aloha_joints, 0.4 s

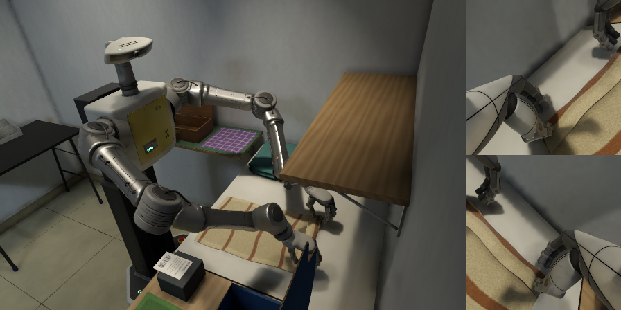R joints 74 38 -101 81 41 -37 78, 767 -107 44, 0 1 -100, 97 25 0, 29, tips 15 28 134, 25 73 135, 6 73 136, -12 73 131. L joints 71 39 -97 82 39 -42 79, 767 120 43, 0 0 -100, -99 17 0, 28, tips 15 -29 134, 25 -72 136, 6 -73 135, -11 -73 132. Torso joints 727. Base. Camera 942 -795 904, -43 74 -52, 89 45 -10
[1.238, 0.677, -1.685, 1.426, 0.682, -0.735, 1.374, 0.27, 0.015, -0.029, 0.134, 0.025, -0.072, 0.136, 0.006, -0.073, 0.135, -0.011, -0.073, 0.132, 1.286, 0.666, -1.760, 1.416, 0.707, -0.648, 1.357, 0.28, 0.015, 0.028, 0.134, 0.025, 0.073, 0.135, 0.006, 0.073, 0.136, -0.012, 0.073, 0.131, 0.727, 0.000, 0.000, 0.000]

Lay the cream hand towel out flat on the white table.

[1.219, 0.688, -1.670, 1.461, 0.620, -0.768, 1.425, 0.27, 0.015, -0.028, 0.134, 0.025, -0.072, 0.136, 0.006, -0.073, 0.135, -0.011, -0.073, 0.132, 1.269, 0.670, -1.740, 1.441, 0.656, -0.692, 1.415, 0.27, 0.015, 0.027, 0.134, 0.025, 0.073, 0.135, 0.006, 0.073, 0.135, -0.012, 0.074, 0.132, 0.727, 0.000, 0.000, 0.000]
